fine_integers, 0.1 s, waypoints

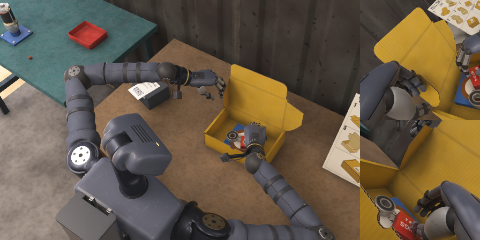R 560 -70 63, 46 27 -84, 72 43 54, 15, tips 14 32 124, 21 62 125, 4 62 125, -13 63 122, -28 65 109. L 579 85 182, 25 -27 -93, -63 69 -37, 17, tips 15 -31 124, 21 -63 126, 4 -63 125, -13 -64 121, -28 -65 110. Base. Camera -315 -533 1370, 47 43 -77, 58 -81 -9
56012,-6991,6324,13694,24140,7020,1540,1396,3176,12435,2093,6211,12524,371,6221,12549,-1254,6301,12170,-2791,6464,10930,57937,8488,18186,-10701,27555,-5265,1741,1473,-3082,12450,2147,-6337,12564,441,-6308,12546,-1285,-6363,12133,-2778,-6518,10953,0,0,0

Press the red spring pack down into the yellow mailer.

55972,-6928,5586,13754,24225,6964,3047,1743,1703,12640,2092,6195,12503,467,6207,12515,-1257,6248,12174,-2793,6456,10930,60007,12453,17186,-6446,29362,-5636,1704,1462,-3094,12449,2048,-6388,12565,377,-6289,12488,-1286,-6357,12135,-2760,-6520,10949,5,-1,9
